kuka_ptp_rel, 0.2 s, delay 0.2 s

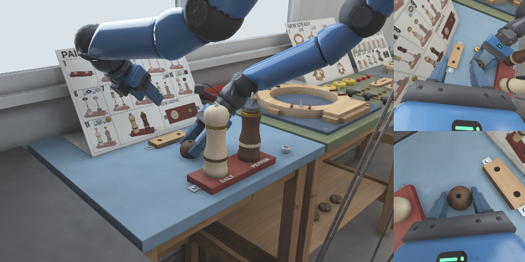R joints -22 22 40 53 -41 97, 534 95 11, 24 66 -71, 94 -34 0, 56. L joints 11 30 52 45 -85 84, 622 157 145, 12 -70 -71, -99 -17 0, 54. Torso joints 824. Base. Camera -141 687 422, 68 -63 -38, -67 -74 0

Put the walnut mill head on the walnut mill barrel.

R: PTP_REL {A1 0.03, A2 -0.99, A3 2.60, A4 -1.42, A5 -1.01, A6 1.88}
R: GRIP(44.4)
L: PTP_REL {A1 0.00, A2 -0.03, A3 0.07, A4 0.00, A5 -0.02, A6 0.02}
